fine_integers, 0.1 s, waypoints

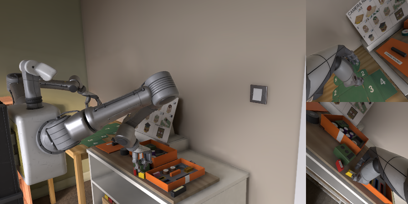R 469 -155 71, 0 0 -100, 99 15 0, 9, tips 16 33 134, 17 68 136, 7 47 80, -11 44 71. L 548 522 236, 0 0 -100, -100 7 0, 54, tips 13 -16 134, 25 -86 135, 6 -86 135, -11 -87 131. Base. Camera -211 -1167 665, 59 78 -21, 79 -61 -4
46937,-15489,7068,20489,23813,-26,897,1558,3256,13424,1651,6827,13552,705,4719,8024,-1058,4376,7115,54830,52216,23588,-21473,22929,22,5393,1290,-1581,13371,2473,-8585,13534,636,-8602,13509,-1115,-8691,13129,0,0,0

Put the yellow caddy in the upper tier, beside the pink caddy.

46814,-15429,6472,20519,23791,-22,857,1555,3262,13477,1676,6828,13577,700,4721,8037,-1056,4376,7126,54823,52179,23615,-21482,22958,-65,5406,1285,-1549,13346,2468,-8554,13502,635,-8617,13482,-1120,-8718,13126,48,-19,2
